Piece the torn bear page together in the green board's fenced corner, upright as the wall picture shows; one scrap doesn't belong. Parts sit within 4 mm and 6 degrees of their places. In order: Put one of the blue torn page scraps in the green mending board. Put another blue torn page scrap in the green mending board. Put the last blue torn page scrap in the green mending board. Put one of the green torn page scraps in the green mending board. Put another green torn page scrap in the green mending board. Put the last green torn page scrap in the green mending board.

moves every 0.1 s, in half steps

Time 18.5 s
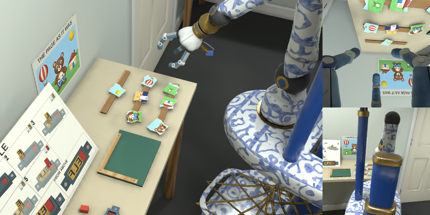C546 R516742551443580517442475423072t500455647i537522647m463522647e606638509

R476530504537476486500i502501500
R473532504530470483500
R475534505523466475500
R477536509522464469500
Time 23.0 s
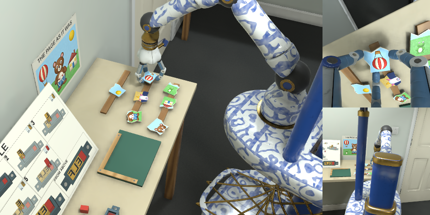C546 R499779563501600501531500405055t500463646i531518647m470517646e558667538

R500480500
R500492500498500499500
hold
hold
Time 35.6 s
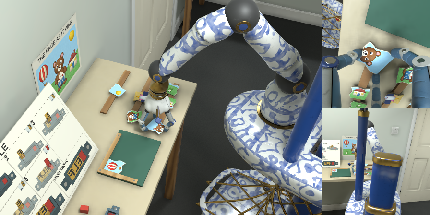C546 R506784505500600500412500548066t500460646i536520646m464521646e558659495

R502480501
R500476500
R500470500
R500470500
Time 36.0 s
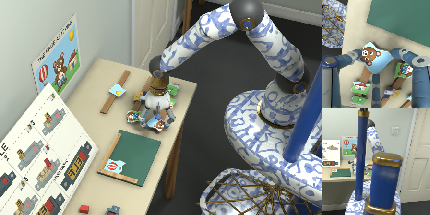C546 R506779505500600500412500548066t500460646i536521647m464521646e561657495

R500482500
hold
hold
R490498489500496500500
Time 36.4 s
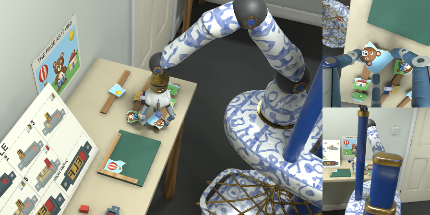C546 R506777505500600500412500548066t500460646i536521647m464521646e562656495

R481494478500492500500
R469494463500488500500
R462496456500486500500
R450498444500482500500
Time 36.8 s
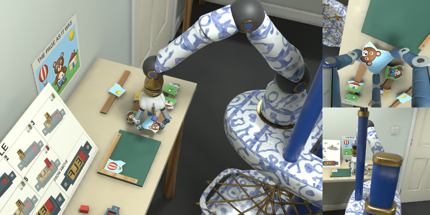C546 R501776500500600500410500543066t500460646i536521647m464521646e560658492

R442498434500478500500
R439502428500478500500
R440508431499478502500
R450510442499480502500
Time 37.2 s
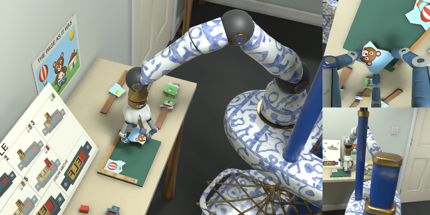C546 R488776485501600501404500527066t500460646i536521647m464521646e553666487

R460510455499484502500
R473508468499490502500
R482506479499494502500
R490504489
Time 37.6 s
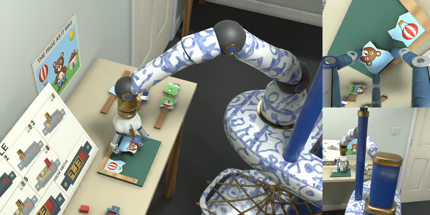C546 R481778478500600500402500518066t500460646i536521647m464521646e549672484

hold
hold
hold
R500504500
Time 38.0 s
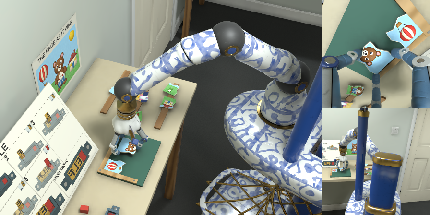C546 R481779477500600500402500518066t500460646i536521647m464521646e549672484

R500508500
R500514500
R501518503
R502516501e495510492
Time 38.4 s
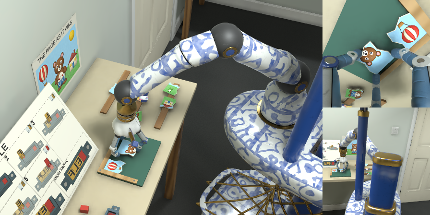C546 R481781477500600500402500518066t500460646i536521647m464521646e548673484

R500510500i498498499m502499500
R500504500500500500500t500501500i499499500m501500500
Rt500499500i501500500m499500500
Rt500498500i501501500m499501500
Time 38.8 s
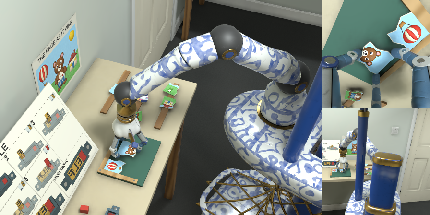C546 R481783477500600500402500518067t500459646i537521647m464521646e548674483

Rt500498500i502501500m498501500
Rt500497500i502502500m498501500
Rt500496500i502502500m497501500
Rm498501500
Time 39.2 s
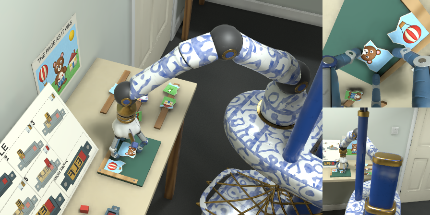C546 R481783477500600500402500518073t500455646i539523647m461522646e548674483

hold
hold
R500498500499500502500
R502490501493506507500
R503482502488510516500t500503500i498498500m502499500
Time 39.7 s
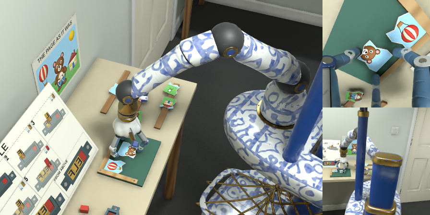C546 R481782477496600497402497521075t500454646i539523647m461522646e549673484

R508480505482514524500t500508500i493496500m507496500
R513484506478516526500t500502500i499499500m501499500
R518488509473518528500t500502500i496498500m504498500
R518494509473518528500t500502500
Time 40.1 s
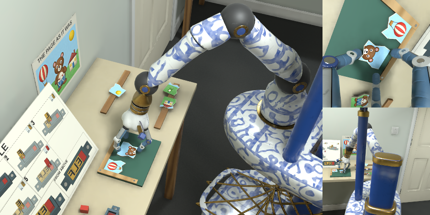C546 R483779478476596483407483534066t500459646i535521647m465520646e555663492

R517498511474518526500t500505500i495497500m504498500
R513502509475516524500t500505500i495497500m504498500
R507500507483510515500t500505500m504498500
Rt500502499i497498499
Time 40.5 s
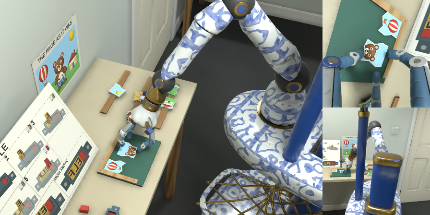C546 R485779479461588473414476545055t500465646i530518647m469518646e557660510

R499500497t500502499i497498499m503498499
Rt500501500i499499500m501499500
R499502502496500502500t500502501i498499500m502499500
R502508501492500509500t500501500i498499500
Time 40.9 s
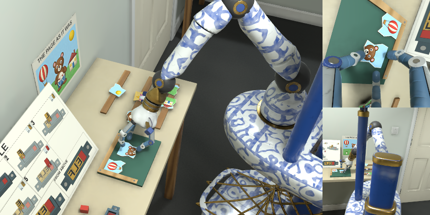C546 R485779479460587472414476545050t500467646i528516646m471517646e557660512

R503512502488500516500t500500501i501501500m500500501
R502506501488500516500t500499500m499500500
R497502498
R493502493
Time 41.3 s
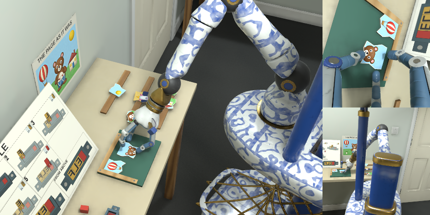C546 R485781478453582466416472547052t500466647i529517646m471517646e555666529

R489502491499500502500
R487500491
R484500488
R482500484
